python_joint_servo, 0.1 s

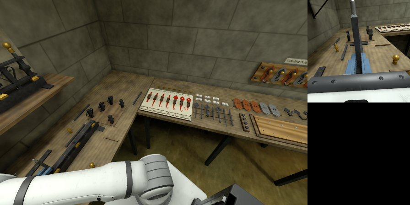R joints -55 67 82 -61 99 152, 505 297 112, 42 -90 -12, -90 -43 0, 12. Torso joints 539. Base. Camera -21 89 774, 48 -53 -70, -74 -67 0
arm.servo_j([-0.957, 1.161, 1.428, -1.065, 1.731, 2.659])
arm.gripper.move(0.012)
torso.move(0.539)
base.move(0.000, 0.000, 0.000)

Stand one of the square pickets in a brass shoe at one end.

arm.servo_j([-0.959, 1.169, 1.421, -1.063, 1.731, 2.661])
arm.gripper.move(0.000)
